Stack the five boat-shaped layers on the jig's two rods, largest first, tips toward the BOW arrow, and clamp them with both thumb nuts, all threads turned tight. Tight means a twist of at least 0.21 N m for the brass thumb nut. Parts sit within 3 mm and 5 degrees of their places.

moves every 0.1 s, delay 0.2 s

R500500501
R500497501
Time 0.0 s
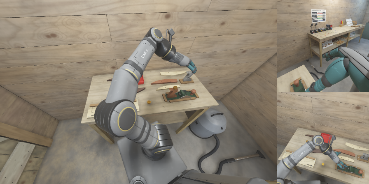C550 R561567347556570543563498422080t513490603i518589604m503590605e488556276

R500490501e500491500
R501481501e500482500
R501473501e501474500
R501470501e501472500
R500471501e500472500
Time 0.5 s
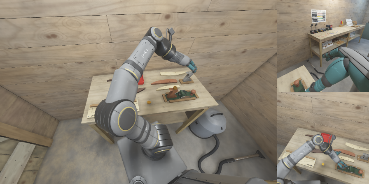C550 R561566347556570543563498422080t513490603i518589604m503590605e488556276

R500478501e499475500
hold
hold
hold
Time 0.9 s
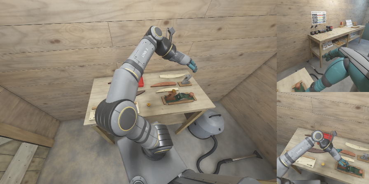C550 R561566347556570543563498422080t513490603i518589604m503590605e488555276

hold
R498500504500494503500t500504501i500496501m500496500
R496502509499487506500t500510501i500490501m500490500
R491505517498477511500t500504501i500497501m500498500
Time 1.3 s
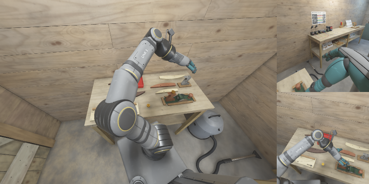C550 R560567348554571545565499424080t513492604i518587605m503588605e488556276

R488508523497469514500t500515503i500491502m500494501
R484511528497464515500t500503500i500497500m500497500
R481514531497461515500t500507501i500496501m500497500
R476517533496460515500t501515500i500492501m500495500
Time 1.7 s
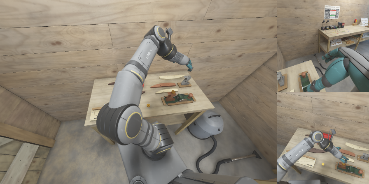C550 R555570355527579556585508448064t513502606i518578607m503581606e493553270

R473520535496460514500t500495499i500503499m500499500
R468524535495459512500t500498499i500502499
R464527536495459511500t500507499i500496499m500495499
R458532535495458509500t500496499i500501499m500500499
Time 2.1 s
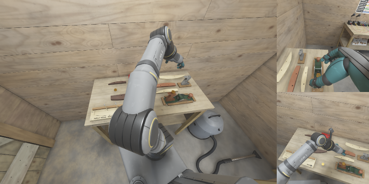C550 R547576364494582556597519483062t513504606i518578606m503579606e502549266

R453536535495458508500t500503500i500497500m500497500
R448541532494458506500t500491499i500505499m500503500
R444545529494459504500
R441549525495460502500
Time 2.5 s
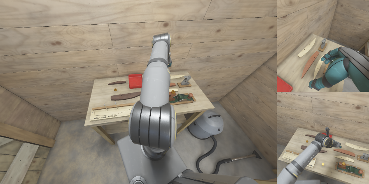C550 R529588376461584538591528531061t513504605i518577606m503578605e512546269

R439552520495461500500i500501500
R439554514496462498500
R439556508497463495500
R440558503498463493500
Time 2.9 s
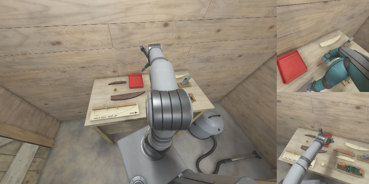C550 R512602381450585517573531560066t513500605i518579605m503579605e519545277

R441559498500463490500
R443560493502463487500
R445559489504463485500
R448557487506463483500
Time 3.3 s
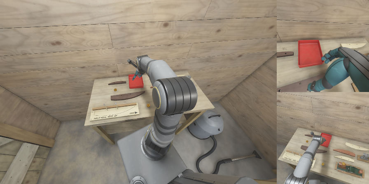C550 R494621380457590496547526585066t513500605i518579605m503579605e524546287

R452553486508463481500
R458547486510464479500e490510528
R463540487512466479500e485509523
R470531489512472482500
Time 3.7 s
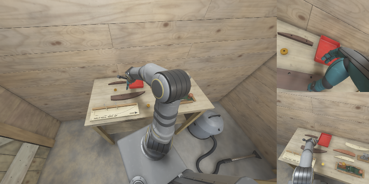C550 R478641375483598490509511599067t513500605i518579606m503579605e524549297

R477521492511478486500
R486512495508486492500
hold
hold
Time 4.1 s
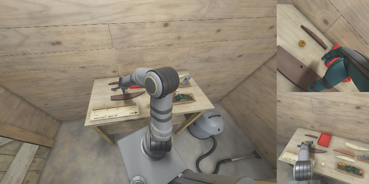C550 R471648373499600499486501599067t513500605i518579606m503579605e519551302

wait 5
R501500501
R502500501
hold
hold
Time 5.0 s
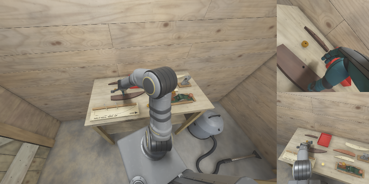C550 R471648373499600500485500599067t513500605i518579606m503579605e518551302

hold
hold
R505508500499499499500
R509517499499498499500
R510528499
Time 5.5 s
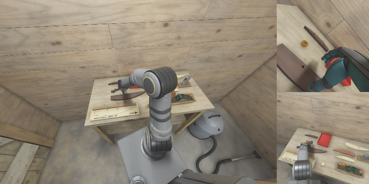C550 R472648373499600500485500599067t513500605i518579606m503579605e518551302

R508533499500498499500
R505532500
R502527499t500503500i500498500m500497500
R501520500t500505500i500496500m500495500
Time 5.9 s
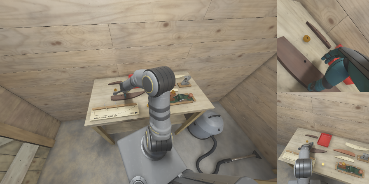C550 R474657372501600500482501598067t513500605i518579606m503579605e517554306

R500514500i500496500m500495500
R501508501t500505500i500496500m500495500
Rt500505500i500496500m500495500
Ri500496500m500495500
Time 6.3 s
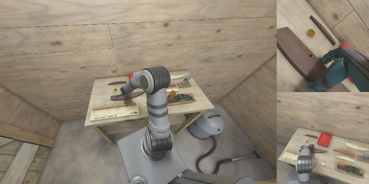C550 R475663372501600500482501598057t513504605i518575605m504574605e516556310

Rt500499500i500496500m500495500
R500500500i500496500m500501500
Rt500502500i500499500m500499500
Rt500509500i500498500m500499500
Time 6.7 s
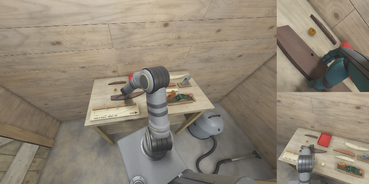C550 R475663372501600500482500598054t513505604i518572605m504571605e516556310

Rt500514500i500495500m500496500
Rt500514499i500493499
Rm500495499
Ri500492500m500494499
hold
R500493501t501512499i500493500m500495499
R500483502
R497466503t501511500i500494500
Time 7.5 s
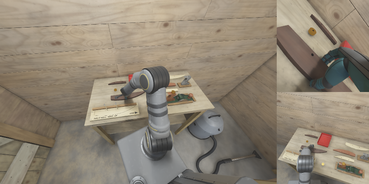C550 R475663372501600500482500598051t513507604i518571606m503571605e516556310

R493448503m500496500
R486436499
R479433491
R471440478t500510499
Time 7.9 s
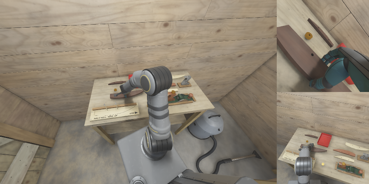C550 R473650373501600500483500598051t513507605i518571606m503571605e518551302

R465452464499501500500
R462465451
R463478442
R468488436499501499500
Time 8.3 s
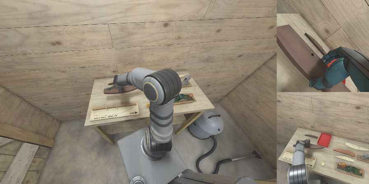C550 R463633364501600500483500599051t513507605i518571606m503571606e518547290

R474495432
R480498435
R487500445500501500500
R493500461
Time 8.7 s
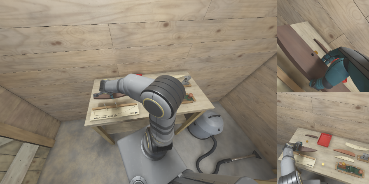C550 R454630346501600499484501599051t513507604i518571606m503571606e517545279

R497500479
hold
hold
hold
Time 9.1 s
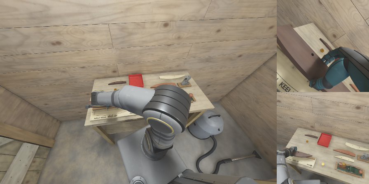C550 R452630334501600500485500599051t513507604i518571606m503571606e518545274

R500499501499500500500
hold
R500502502500500499500t500515499i499491499m500494499
R500507504501500498500t501518498i499489499m500493498
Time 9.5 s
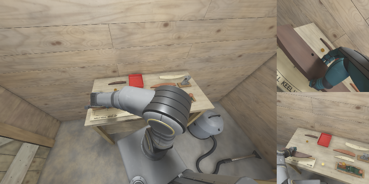C550 R451630333501600499485501599051t513507604i518571606m503571606e518545274

R500511505t501519498i500488499m500492499
R500511504t501520498m500492499
R500508503500501499500
hold
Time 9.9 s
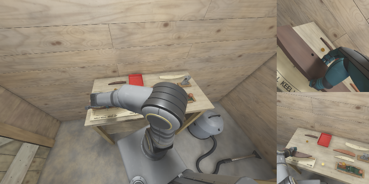C550 R451633334503600500485500599051t513507605i518570606m503571605e517545278

hold
R500500501500500500500
hold
hold
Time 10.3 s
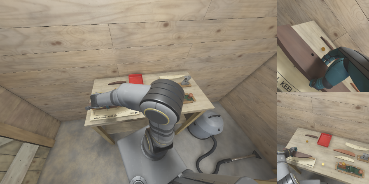C550 R451634334504600500486501599051t513507605i518570606m503571605e516545280

hold
R501500501
R501501501500499500500
R501502501
R501504501
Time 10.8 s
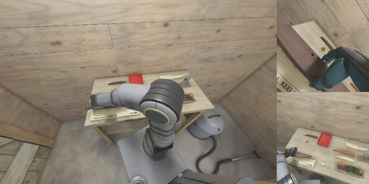C550 R451634334504600500485500599051t513507605i518570606m503571605e516545280

R501504501
R501505501
R501505501
R500506501
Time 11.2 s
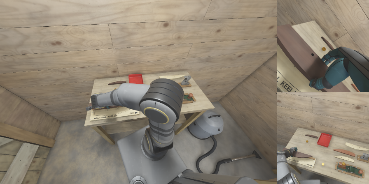C550 R451636334504600500484500599051t513507605i518570606m503571605e516546281

R500507501
R500508501
R501507501
R501507500
